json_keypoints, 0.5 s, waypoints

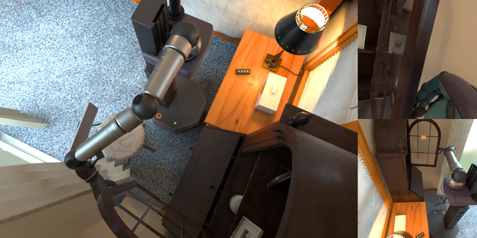R 91 -698 495, 65 3 -76, 59 -66 47, 12, tips 14 33 123, 21 58 125, 4 62 126, -12 56 122, -28 57 109. Camera 263 -490 1492, -9 18 -98, 91 42 0
{"arm": {"points": [13.9, -702.6, 586.9, 81.9, -687.8, 487.8, 101.0, -709.0, 503.0], "thumb": [14.5, 32.6, 123.0], "index": [21.3, 57.8, 124.8], "middle": [3.5, 61.9, 125.6], "ring": [-12.1, 55.6, 121.7], "little": [-27.6, 57.5, 109.3]}}

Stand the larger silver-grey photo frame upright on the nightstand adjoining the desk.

{"arm": {"points": [12.5, -714.7, 587.3, 76.3, -696.0, 484.6, 104.2, -726.1, 507.2], "thumb": [15.0, 25.6, 124.1], "index": [21.3, 67.5, 125.4], "middle": [3.5, 68.5, 125.6], "ring": [-12.1, 68.1, 121.7], "little": [-27.6, 69.5, 109.3]}}
